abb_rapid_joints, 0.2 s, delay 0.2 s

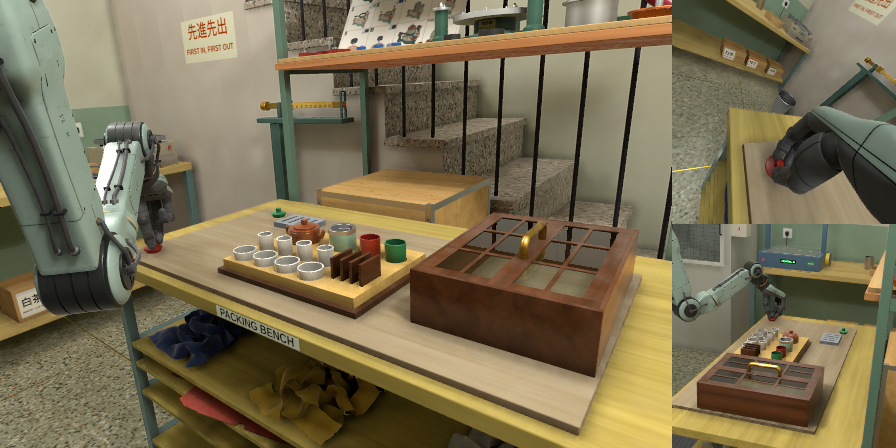R joints -40 9 111 1 -83 -1, 483 362 42, 0 0 -100, 76 65 0, 9, tips 19 40 149, 31 67 150, 8 69 149, -13 49 80. Torso joints 615. Base. Camera -151 -499 351, 82 49 -29, 50 -87 -5
MoveAbsJ [-39.7,9.3,110.7,0.6,-82.8,-1.0], vmax, fine, tool0;
g_MoveTo 9.0;
Set_thumb [19.4,40.2,148.6];
Set_index [31.1,67.4,150.4];
Set_middle [8.1,69.2,149.4];
Set_ring [-13.3,48.6,79.9];
Set_torso [614.7];
Set_base [0.0,0.0,0.0];

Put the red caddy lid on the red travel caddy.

MoveAbsJ [-39.7,9.6,111.3,0.6,-83.7,-1.0], vmax, fine, tool0;
g_MoveTo 7.6;
Set_thumb [19.4,38.9,148.5];
Set_index [31.1,66.9,149.4];
Set_middle [8.1,62.7,150.0];
Set_ring [-13.2,48.0,79.2];
